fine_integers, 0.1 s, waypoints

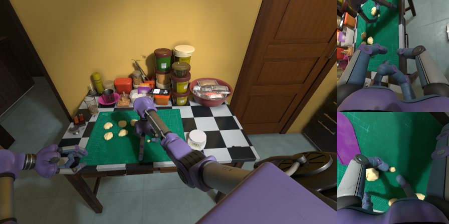R 680 -307 17, 0 0 -100, 72 69 0, 35, tips 0 -27 163, 141 0 162, 0 27 162, -141 0 162. L 684 48 108, 3 -76 -64, -100 -4 0, 36, tips 0 27 179, 35 0 179, 0 -28 179, 26 0 114. Camera 90 -48 779, 63 -43 -65, -57 -82 0
67976,-30672,1666,-12290,-28875,54,3456,0,-2741,16295,14079,-2,16214,4,2675,16247,-14082,0,16212,68414,4775,10764,17385,-16774,8117,3564,0,2736,17893,3475,0,17899,0,-2787,17915,2579,0,11366

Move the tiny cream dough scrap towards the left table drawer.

68111,-30752,1187,-12310,-28892,50,3448,0,-2682,16297,14541,-2,15813,3,2724,16244,-14541,0,15813,68422,4866,10767,17460,-16677,8135,3569,0,2829,17977,3440,0,17886,0,-2836,17937,2574,1,11407
